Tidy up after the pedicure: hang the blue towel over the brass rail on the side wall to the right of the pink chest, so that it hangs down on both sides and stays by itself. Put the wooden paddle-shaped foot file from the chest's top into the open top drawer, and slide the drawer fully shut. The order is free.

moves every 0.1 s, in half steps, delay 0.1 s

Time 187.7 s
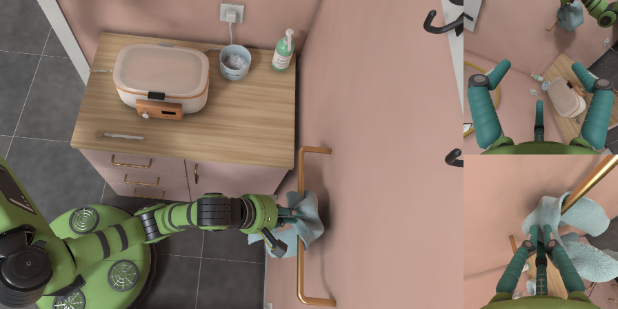C567 R551706293582556510483541411012e467733293 L399648389593527478468538413102e338700417

hold
hold
hold
hold
hold
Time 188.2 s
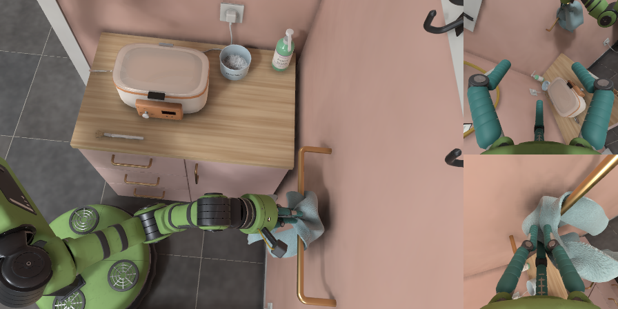C567 R551706293582556510483541411012e467733293 L399648389593527478468538413102e338700417

hold
hold
hold
hold
hold
hold
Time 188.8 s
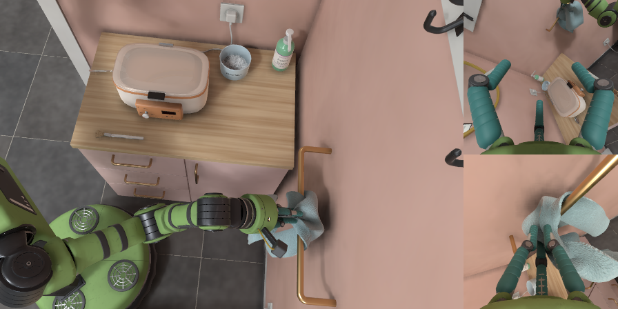C567 R551706293582556510483541411012e467733293 L399648389593527478468538413102e338700417

hold
hold
hold
hold
hold
R500500500500502500514
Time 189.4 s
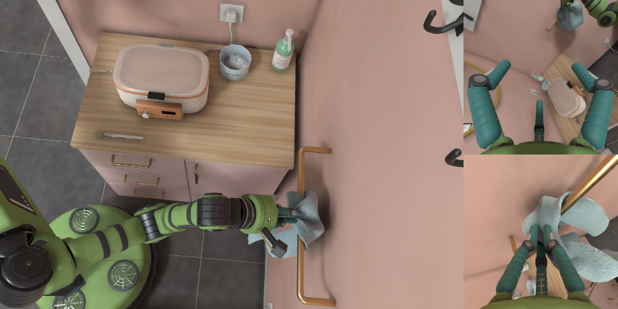C567 R551706293582556510483541411012e467733293 L399648389593527478468538413102e338700417

hold
hold
hold
R500500500500500500505
hold
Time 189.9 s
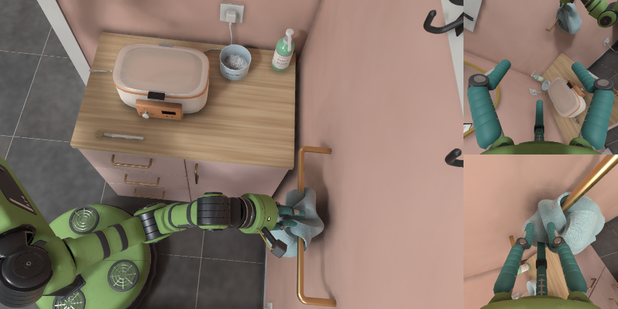C567 R551706293582556509482541411029e467733294 L399648389593527478468538413102e338700417

R496496500500500500503
R488490498
R479482498500500500505
R468474496
R461468497501500498514
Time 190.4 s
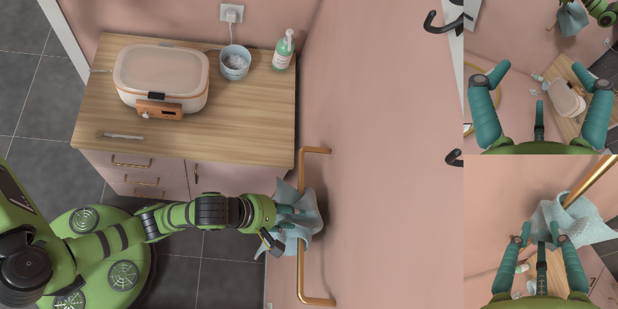C567 R550705292582556509482541411040e467733294 L399648389593528478468538413102e338700417

R451462494500502496500
R443458492500504491525
R432452491501506485500e488506514
R428452491502508483534e486506518
R428452491501508480500
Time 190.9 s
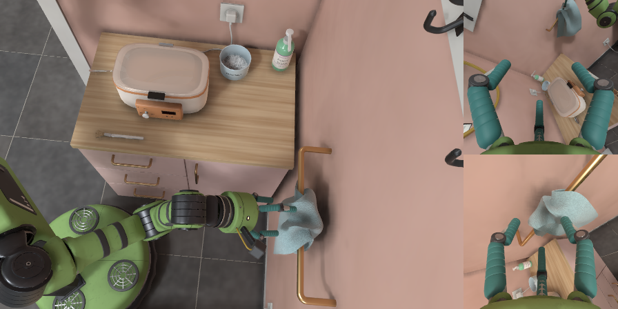C567 R538696291586550508483543411078e466733296 L399648389593528478468538413102e338700417

R434458492502508483517
R449468493500506487500
R466480495500504491500
R483490498
hold
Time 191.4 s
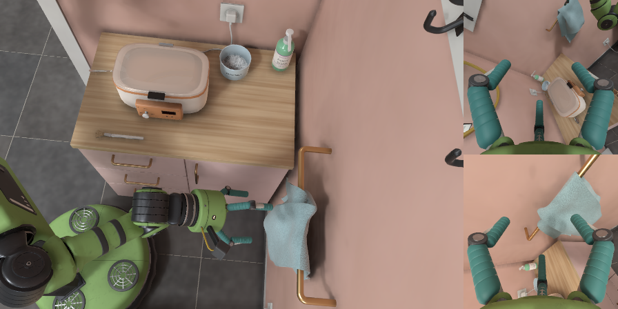C567 R527689290591541504483546413102e465734297 L398648389593527478468538413102e338700417

hold
hold
hold
hold
hold
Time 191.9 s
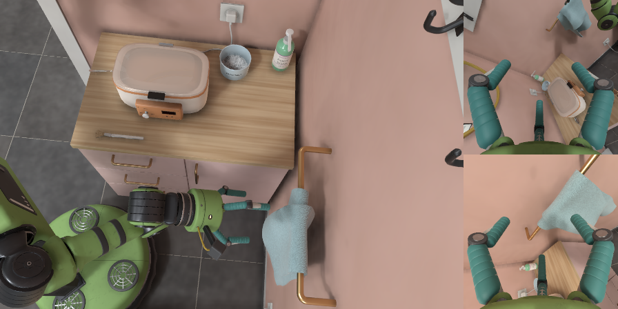C567 R526688290591541504484546413102e465734297 L399648389593527478468538413102e338700417

hold
hold
hold
hold
hold
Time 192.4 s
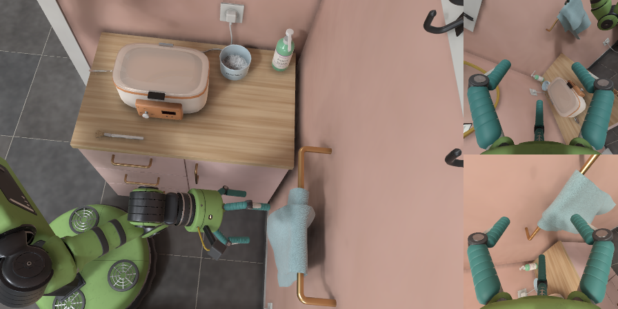C567 R526688290591541504484546413102e465734297 L399648389593527478468538413102e338700417

hold
hold
hold
hold
hold
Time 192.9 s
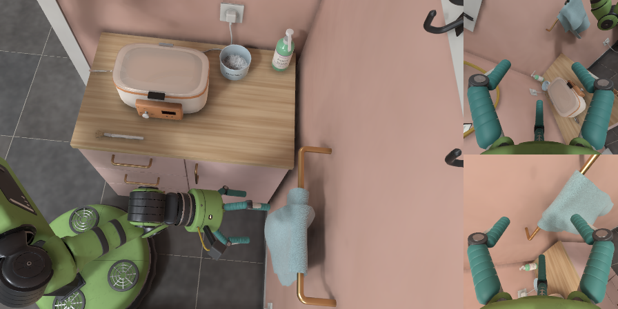C567 R526688289591541504484546413102e465734297 L399648389593527478468538413102e338700417

hold
hold
hold
hold
hold
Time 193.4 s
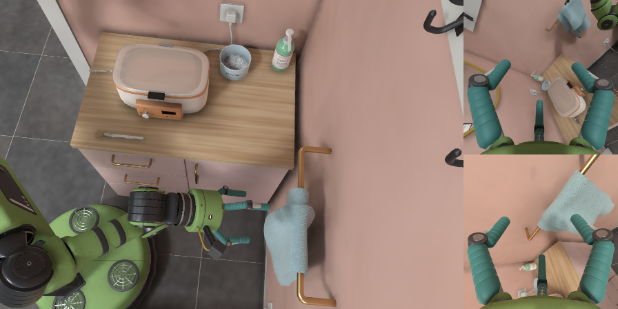C567 R526688289591541504484546413102e465734297 L399648389593527478468538413102e338700417

hold
hold
hold
hold
hold
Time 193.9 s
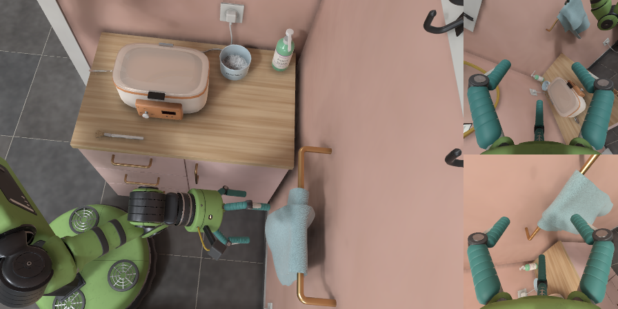C567 R526688289591541504484546413102e465734297 L399648389593527478468538413102e338700417

hold
hold
hold
hold
hold
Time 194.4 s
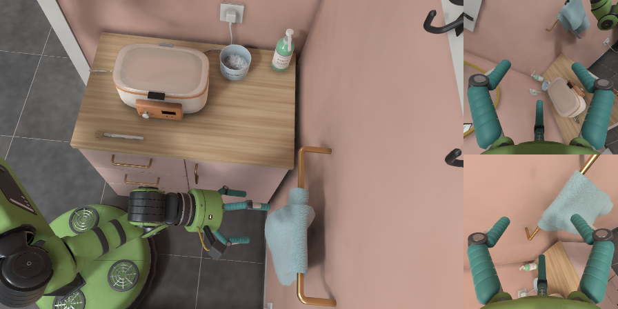C567 R526688290591541504484546413102e465734297 L399648389593527478468538413102e338700417

hold
hold
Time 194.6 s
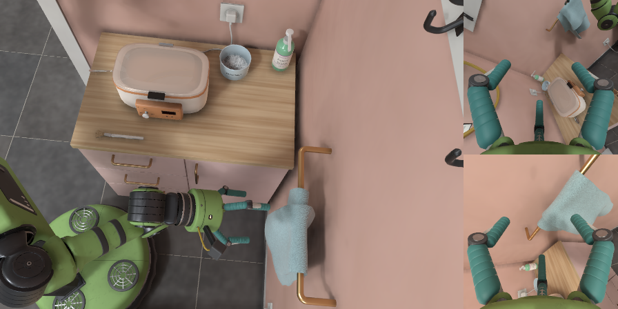C567 R526688290591541504484546413102e465734297 L399648389593527478468538413102e338700417

hold
hold
hold
hold
hold
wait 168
done
